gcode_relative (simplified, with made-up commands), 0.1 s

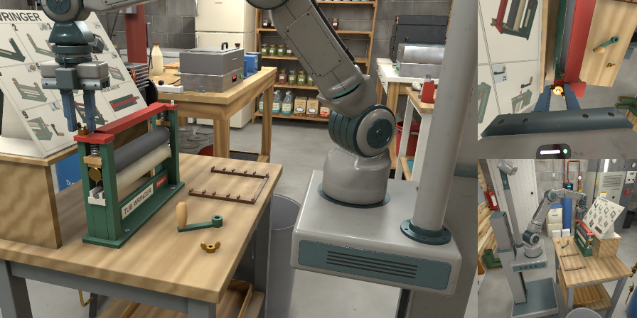R 588 257 255, 0 0 -100, -98 -21 1, 26. Base. Camera 92 895 461, 25 -91 -34, -96 -27 2

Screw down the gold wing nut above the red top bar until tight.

G91 G1 X0.0 Y0.0 Z0.0 A-0.1 B0.1 C-1.4 S25.7
